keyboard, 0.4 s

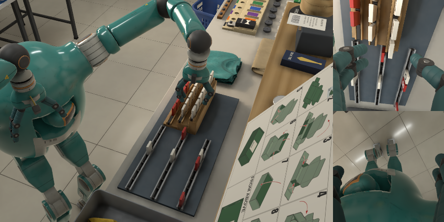R -373 715 672, -1 100 0, -80 -1 -60, 126, tips 0 -75 145, 12 74 147, -12 74 147. L 97 795 872, -2 100 1, 95 2 -30, 61, tips 0 41 146, 12 -38 147, -12 -38 147. Camera 963, 0 70 71, 100 0 0

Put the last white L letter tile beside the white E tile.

L> a30 r28 w70 q13 l1 z65 thumb 0 22 1 index 0 -24 0 middle 0 -24 0
